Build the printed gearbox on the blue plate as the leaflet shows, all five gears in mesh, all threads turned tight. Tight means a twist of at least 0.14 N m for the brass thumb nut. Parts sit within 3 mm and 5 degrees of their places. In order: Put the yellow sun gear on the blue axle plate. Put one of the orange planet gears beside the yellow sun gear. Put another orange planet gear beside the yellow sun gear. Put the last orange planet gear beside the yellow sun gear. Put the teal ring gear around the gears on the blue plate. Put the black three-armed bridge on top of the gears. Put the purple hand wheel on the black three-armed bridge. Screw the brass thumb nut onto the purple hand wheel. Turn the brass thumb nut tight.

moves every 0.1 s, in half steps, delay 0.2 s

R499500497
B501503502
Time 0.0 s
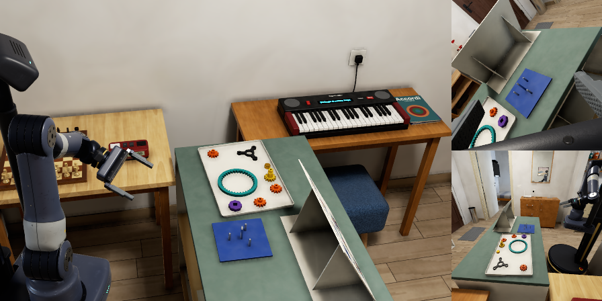C538 R442773563588540473458538418110e386695515

B503511507
B506521515
R504500502 B509531522
B511541528
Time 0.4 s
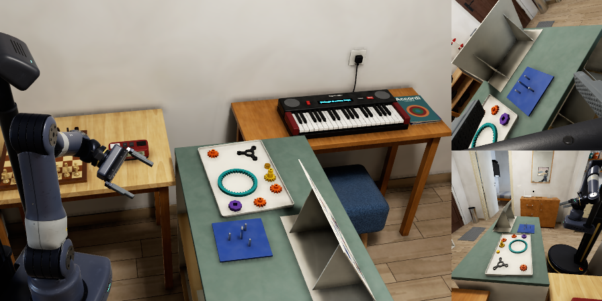C538 R442773567588540475459538417110e387695517

B512549534
B514555538
B515560541
B516564544
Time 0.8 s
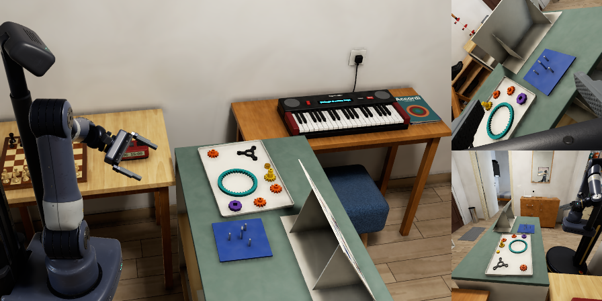C538 R444773595590540484468538413110e394695540

B516565545
B516564545
B515562543
B514557540
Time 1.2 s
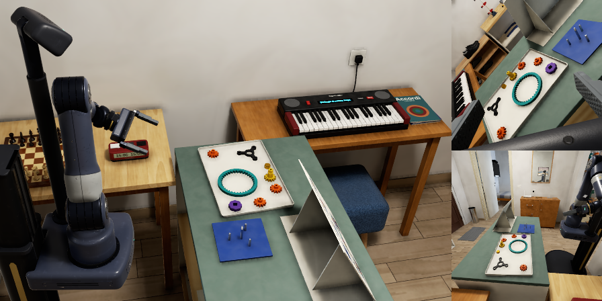C538 R442773630592540496480538410110e400695570

B513552536
B512544530
B510535524
B507525518
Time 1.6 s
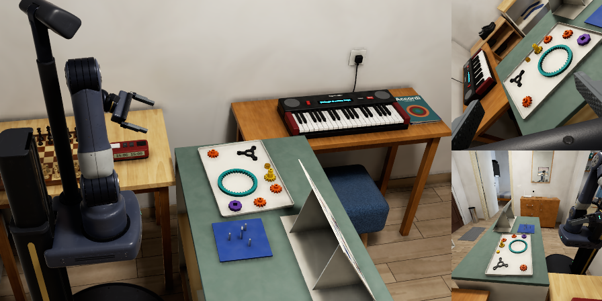C538 R438773656592540505489538408110e401695589

B504514510
hold
hold
hold
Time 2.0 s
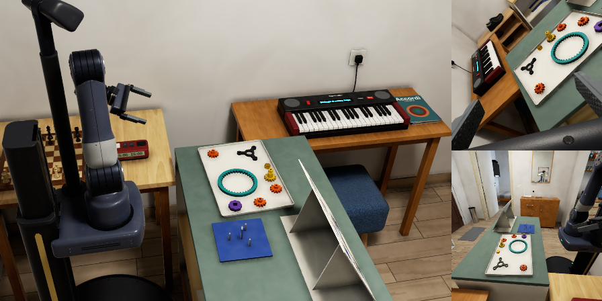C538 R435773668591540509493538408110e402695601

hold
hold
hold
R512498490
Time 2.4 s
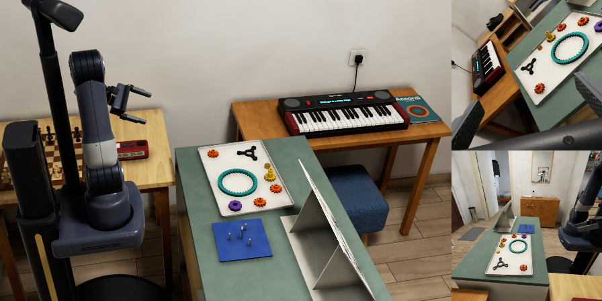C538 R435773667591540509493538408110e401695601

R528494480500500503500
R550490464498502507500
R569486448496502508500
R580484439495502509500
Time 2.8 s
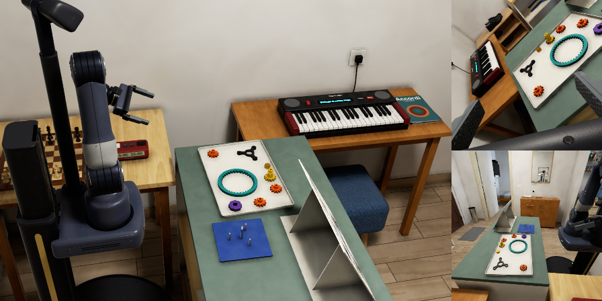C538 R441772663590542508491537408110e404694595

R584484438495504509500
R587484436495504509500
R587484436495504509500
R584484436498502510500
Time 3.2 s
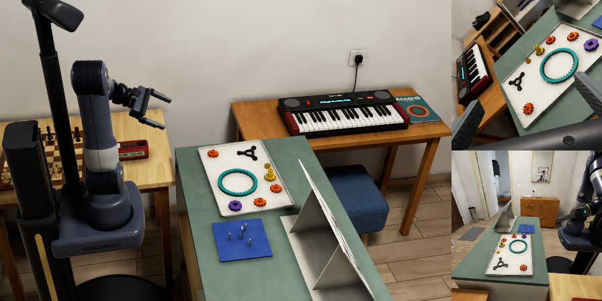C538 R456770652588548505487533407110e408693582

R586486437498502510500
R587486436495504509500
R586486437495504509500
R587486436495504509500
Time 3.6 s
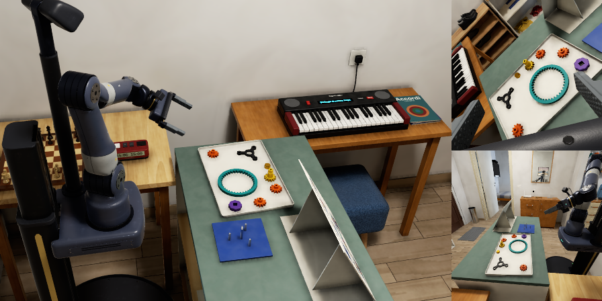C538 R477766636583555501483529406110e401695566

R589484435496504508500
R590486436496502508500
R588486437495502509500
R587488436495504509500
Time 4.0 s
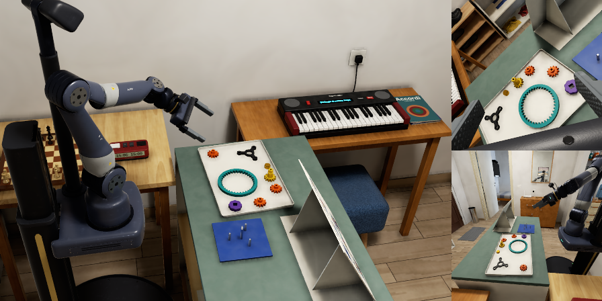C538 R495764623579561498479524405110e394695569

R587488436496504508500
R589488435496504508500
R589488435495504509500
R590490436495504509500
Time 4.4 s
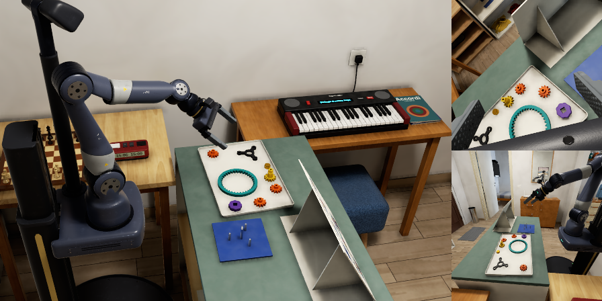C538 R514761609574567494475520405110e399694579

R588490437494504508500
R587492436495504509500
R587492436495502509500
R589492435495502509500
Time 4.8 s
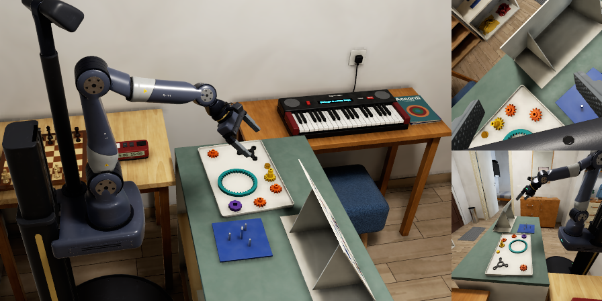C538 R532759595569572490471514405110e413694584

R587490436495504509500
R587492436495504509500
R586492437495504507500
R584492436495504507500
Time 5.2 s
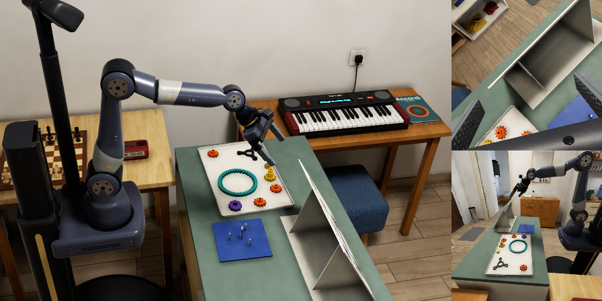C538 R549757583563576486469509405110e427696585

R583492437495502509500
R583494437495502509500
R583494437495504509500
R580492439495504507500
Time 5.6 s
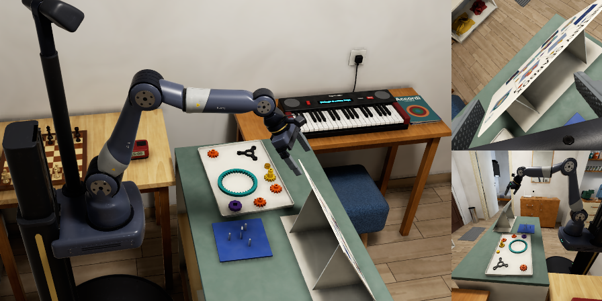C538 R567756569557580482467503406110e447702582

R574492445495502507500
R552494460
R534496475498502501500
hold
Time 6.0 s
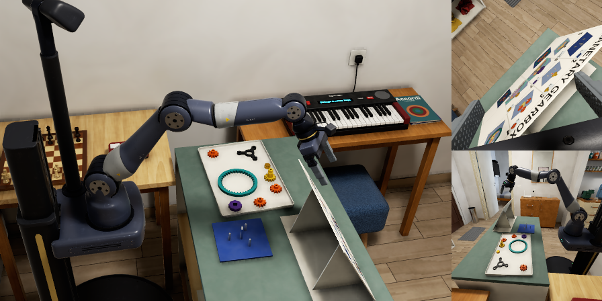C538 R584755557551583479465498407110e469717578

R502496496
hold
hold
hold
